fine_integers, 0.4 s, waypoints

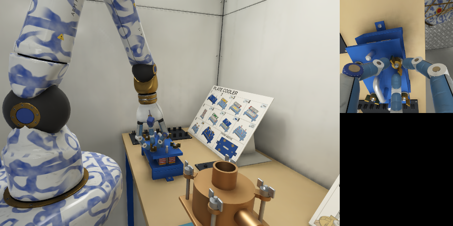R 371 80 960, 12 0 -99, -54 84 -7, 26, tips 0 -21 147, 18 10 146, -18 10 147. Base. Camera 53 -462 1232, 56 79 -25, 82 -57 2
37086,7972,96041,-8660,29005,-563,2555,0,-2107,14659,1761,1019,14625,-1813,1043,14683,0,0,0

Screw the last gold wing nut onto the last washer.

37166,7952,94917,-8716,28980,-589,2533,0,-2062,14665,1795,1028,14637,-1825,1101,14632,-4,0,1
